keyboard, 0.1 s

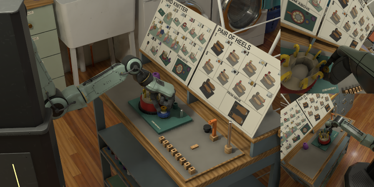R 46 1128 1544, 0 100 0, 100 0 0, 10, tips 16 35 148, 21 75 150, 9 54 76, -13 51 68. Base. Camera 1202, -3 56 83, 100 5 0

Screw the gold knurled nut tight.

> thumb 0 -1 0
